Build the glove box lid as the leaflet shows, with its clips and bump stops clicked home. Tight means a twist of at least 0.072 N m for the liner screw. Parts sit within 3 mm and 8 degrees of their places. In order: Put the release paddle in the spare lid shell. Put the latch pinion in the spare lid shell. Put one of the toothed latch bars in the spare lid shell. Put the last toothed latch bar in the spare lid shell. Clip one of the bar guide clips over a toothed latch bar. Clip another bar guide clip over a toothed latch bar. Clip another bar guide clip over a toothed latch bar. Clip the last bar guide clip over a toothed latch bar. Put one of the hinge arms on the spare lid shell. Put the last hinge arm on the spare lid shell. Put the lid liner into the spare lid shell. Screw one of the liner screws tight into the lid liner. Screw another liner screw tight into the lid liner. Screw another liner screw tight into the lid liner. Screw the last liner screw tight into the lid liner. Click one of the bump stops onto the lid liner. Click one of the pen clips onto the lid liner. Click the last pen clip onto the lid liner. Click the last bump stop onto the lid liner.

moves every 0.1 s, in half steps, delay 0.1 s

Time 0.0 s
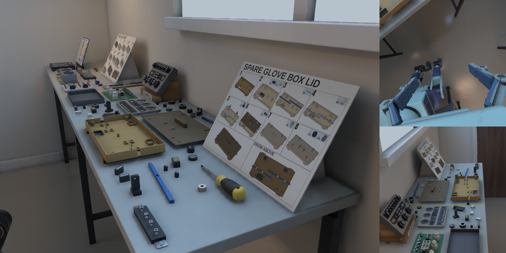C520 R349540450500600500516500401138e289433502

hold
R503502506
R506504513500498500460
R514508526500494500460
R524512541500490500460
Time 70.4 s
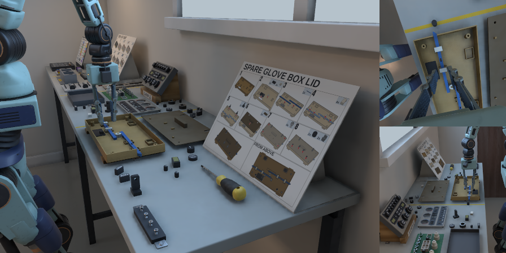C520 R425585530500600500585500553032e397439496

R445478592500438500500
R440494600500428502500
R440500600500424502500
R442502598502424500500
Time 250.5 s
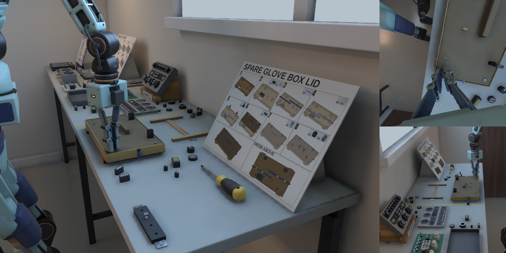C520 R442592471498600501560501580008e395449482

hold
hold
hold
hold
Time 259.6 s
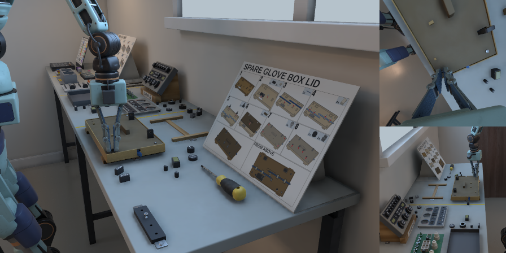C520 R442592471499600494600502504008e397449495

R500500500497616493500
R500500500499616494500
R500500500499616494500
R500502500497616493500e513512545
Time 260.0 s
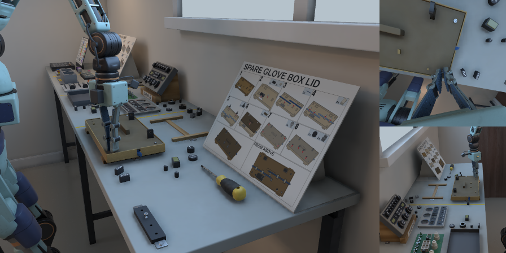C520 R442592471498600494566497425008e399451503

R502502500497614493500
R502502500497616493500
R502502500497616491500
R500502498497616491500e511520548
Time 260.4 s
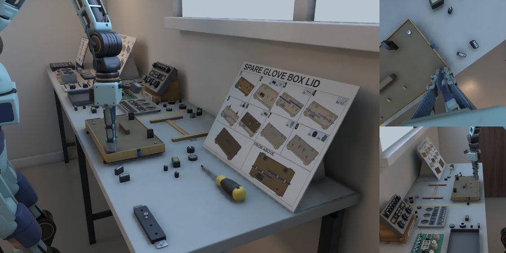C520 R442592471498600494484494401008e401453512

R500502498497616493500
R502502498497616493500
R500502498497616493500
R500502498497616493500
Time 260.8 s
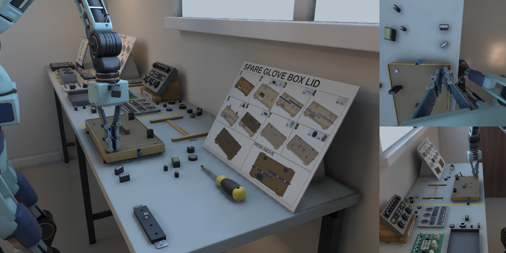C520 R442592472498600494413496451008e404458523

R500502498497614493500
R500502498497616493500e513534549
R500502498497616493500
R500502498497616493500
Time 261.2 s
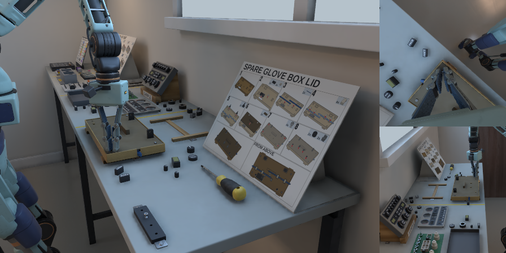C520 R442592472498600494407500536008e407465533

R500502498497616491500e511540544
R500502498497612493500
R500502498497602495500
R498502498497578495505
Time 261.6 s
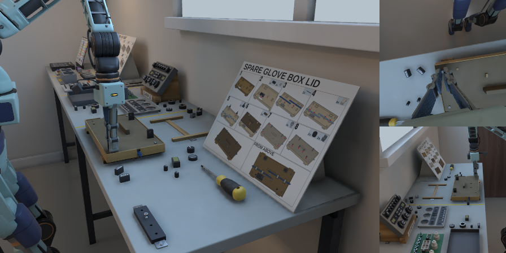C520 R442591471498600494466505594008e409473541

R498502498498540498500
R500502500498512500500
R500502500
R500502500500484500500
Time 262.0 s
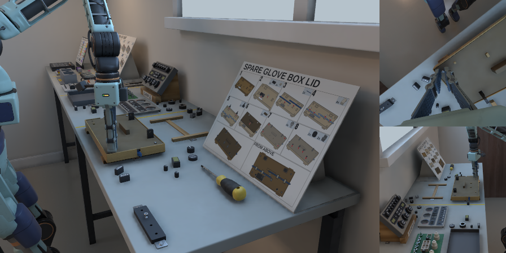C520 R442591471498600493493506600013e409475542

R498500500502450502500
R498500500501416506500e493476479
R500500500501396508500
R500498502501386508500
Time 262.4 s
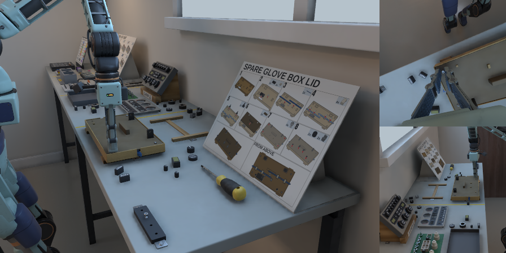C520 R442592471498600493451505587013e408470538

R500498500503382507500
R500500500503384507500e491466458
R500500500501386506500
R500500502501384508500
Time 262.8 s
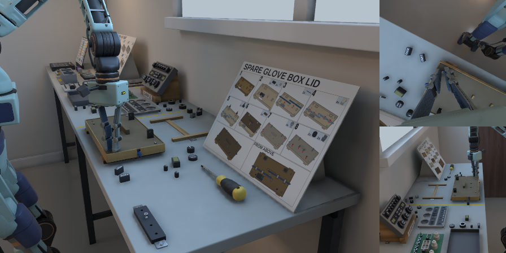C520 R442591471499600494401500517013e405462529

R500500500503384509500
R500500498503384507500
R500498500501382506500e489476458
R500498500501386506500
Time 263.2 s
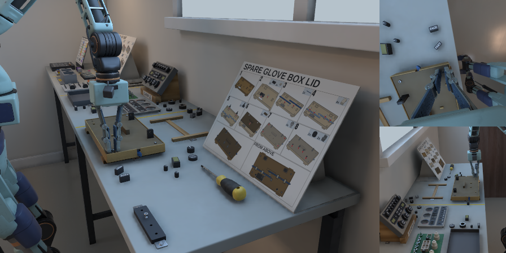C520 R442591471499600494425495434013e403456518

R500500502501386508500
R500500500503384509500
R500500500503384507500
R498500500503386507500
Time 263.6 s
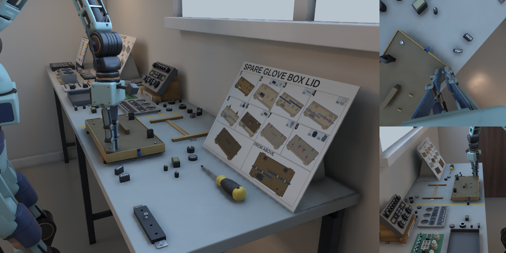C520 R442591471498600494503494400013e401452509

R500498500501384506500e491490466
R500500500501384506500
R500500500501382508500
R500500498501382508500
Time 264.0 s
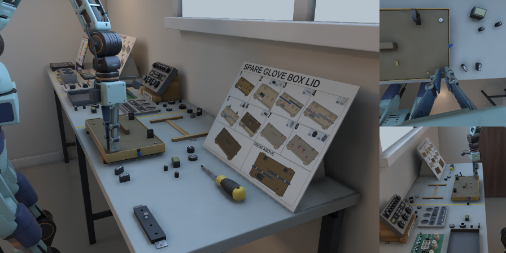C520 R442591471498600494579497439013e399450501

R500500500503384507500
R500500502503384507500
R498500500501384506500
R500500500501388506500e493498470
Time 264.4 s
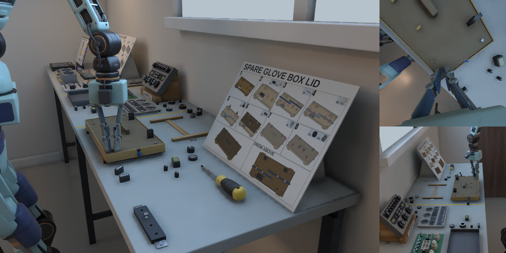C520 R442591471499600494597503523013e396449492

R500502500501398506500
R500502500501422506500
R498502500501458504500
hold
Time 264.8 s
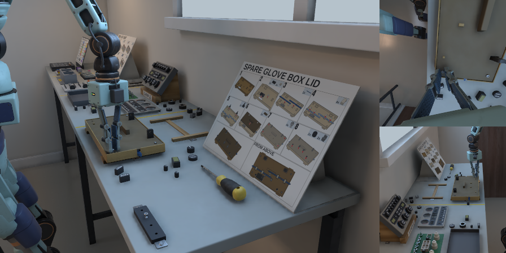C520 R442592471498600493562506579013e396449487

hold
hold
R500500500500502500495
hold
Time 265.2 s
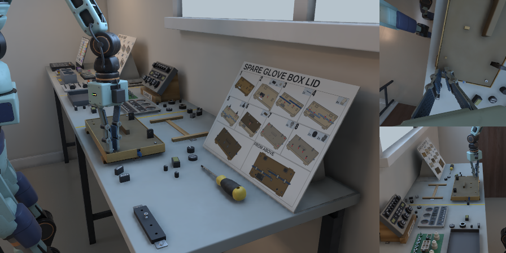C520 R442592471498600494560506579010e396449487

hold
R500500500500500500497
R500500500500514498500
R500500500499550496500
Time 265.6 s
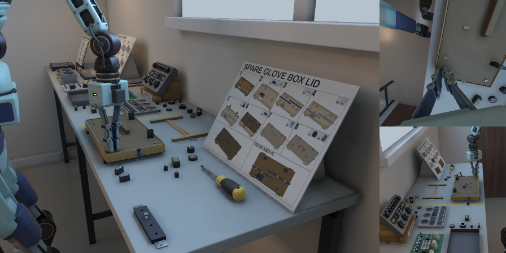C520 R442592471498600494564506577008e396449487

R500500500499582496500
R500500500499602494500
R500500500499612494500
R500500500497616493500e511504544
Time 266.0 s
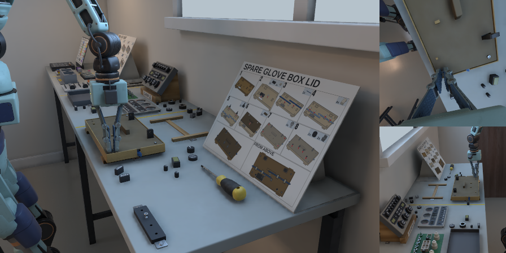C520 R442592471499600494599502515008e397449493

R500500500497616493500
R500500500497616493500
R500500500499616494500
R500500500499618494500
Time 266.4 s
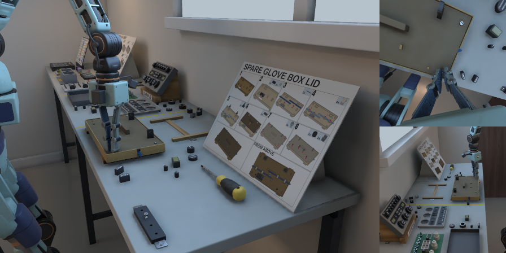C520 R442592471498600494574497433008e399450502

R500500500497618493500e511512546
R500500500497614493500
R500502500497616493500
R500502500497616493500e511518548
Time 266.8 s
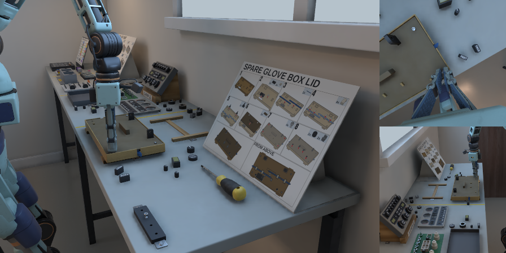C520 R442592471498600494495494400008e401453511

R500502500497618493500
R500502500497616493500
R500502500497616493500
R500502500497616493500e512526551
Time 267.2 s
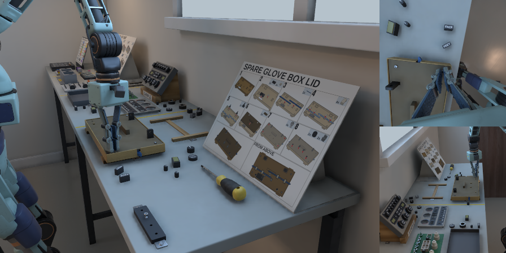C520 R442592471498600494419495441008e404457521

R500502500497616491500
R500502500497614493500
R500502500497616493500e513536549
R500502500497616493500
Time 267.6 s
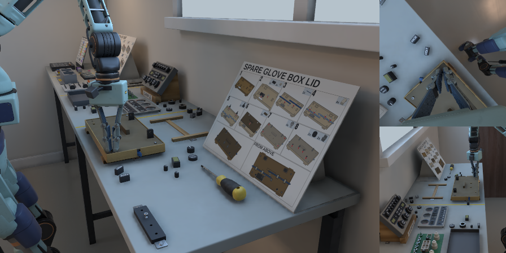C520 R442592471498600494403500525008e406464531

R500502500497618491500
R500502500497618493500e510540542
R500502500499612494500
R500502500499600494500e509538534
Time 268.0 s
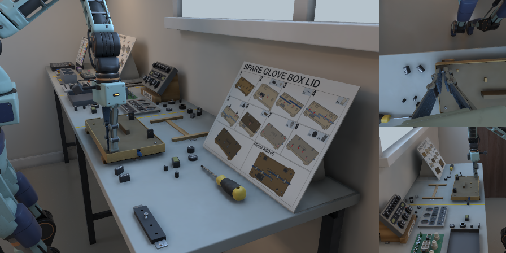C520 R442592471498600494457505590008e408471539

R500502500497580495505
R500500500496542497500
R500500500500496500500
R498500498501450504500
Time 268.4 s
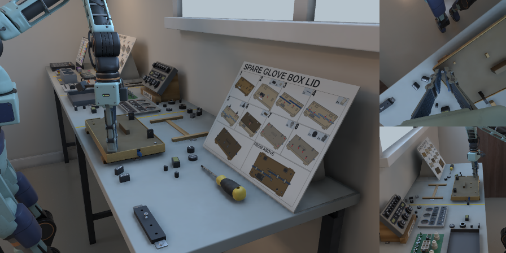C520 R442592472498600494489506599013e409475543

R500498498501418506500
R500498500501396506500
R500500500501386506500e489464466
R500500500501384506500
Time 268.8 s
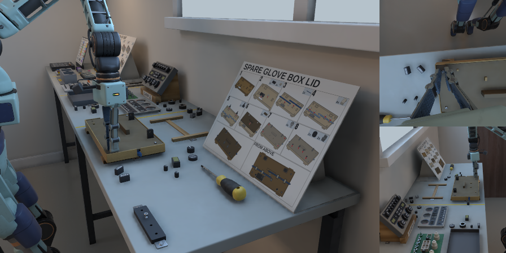C520 R442591471498600493425503566013e407468536

R500500500503384507500
R500498500503384507500e490466458
R500498500501384506500
R500500502501382508500
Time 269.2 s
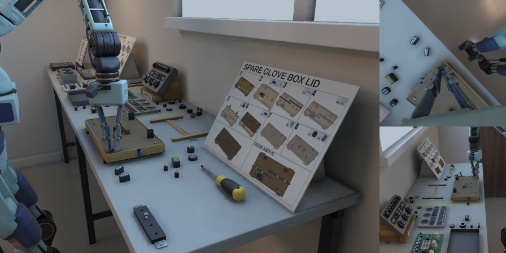C520 R442591471499600494401498484013e405460527

R498500500501382508500
R500500498501386506500
R500500500503384507500
R500500500503386509500
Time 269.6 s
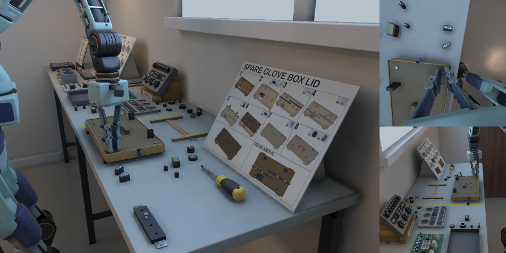C520 R442591471499600494451494413013e402455516

R500498500501384508500e492484464
R500498500501384506500
R498500500503384507500
R500500500503386507500
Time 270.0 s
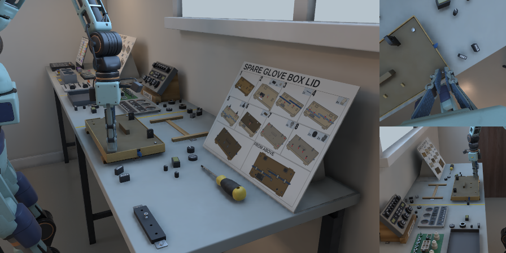C520 R442591471499600494536495407013e400451507

R500500500501384508500
R500500500501384508500e491494468
R500500500503382507500
R500500500503384507500
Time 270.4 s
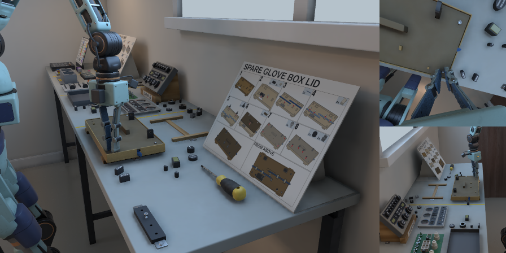C520 R442591471498600494595500469013e398450498

R500498500501384506500
R500500502501384506500
R498502500503390507500e495498471
R498504500503398507500
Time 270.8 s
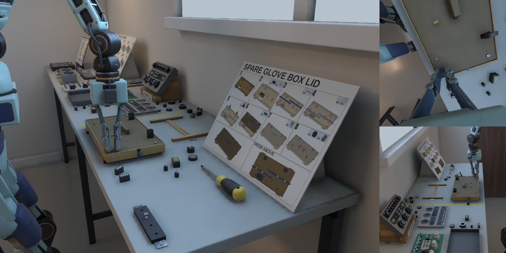C520 R442591471499600494585505552013e396449491

R500504500501420506500
R500502500500458502500
hold
hold
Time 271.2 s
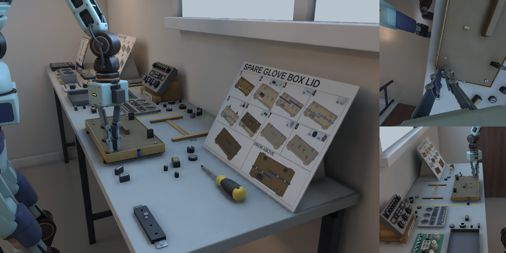C520 R442592471499600494560506580013e396449488

hold
R500500500500502500495
hold
hold
hold
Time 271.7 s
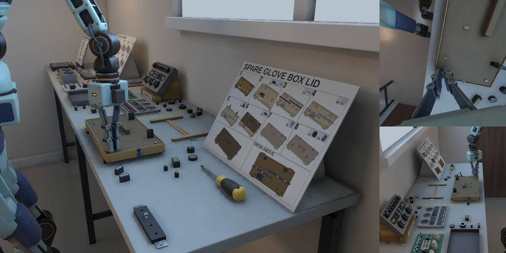C520 R442592471499600494561506579008e396449488

R500500500500514500497
R500500500500548498500
R500500500499582496500
R500500500497604493500
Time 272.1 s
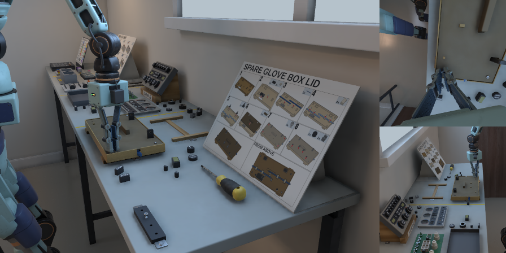C520 R442592471498600494578505562008e397449491

R500500500497614493500
R500500498499616494500
R500500498499618494500
R500500500497616493500
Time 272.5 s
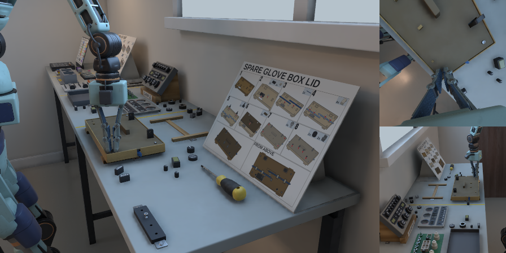C520 R442592471498600494598501481008e398450498

R500500500497616493500e511508548
R498500500497616493500
R498500500497616493500
R498500500497616493500
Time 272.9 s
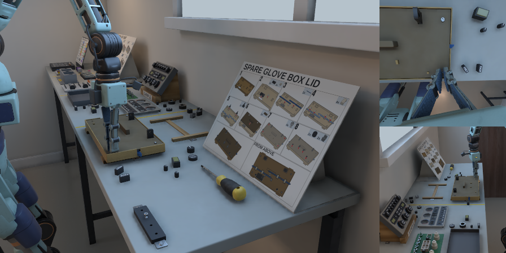C520 R442592471498600494548496412008e400452507

R498500500497614493500
R498500500497616493500
R500500500497616493500e513520549
R500500500497616493500
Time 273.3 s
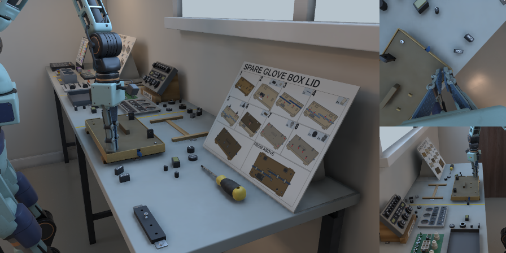C520 R442592471498600494463494408008e403455516

R500500500497616493500
R500500500499614494500e512528551
R500500500499614494500
R500502500497616493500
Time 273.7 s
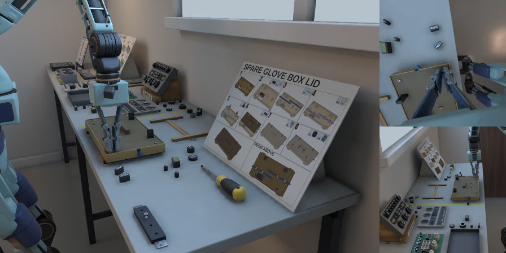C520 R442592471498600494405496470008e405461526

R500502500497618493500
R500502500497618493500
R500502500497616493500e509540546
R500502500497616493500
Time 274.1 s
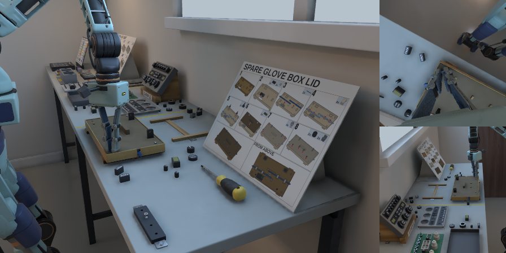C520 R442592471498600494417501555008e408468536

R500502500497612493500
R500502500497602493500e507536533
R500500500497580495505
R500500500498542498500
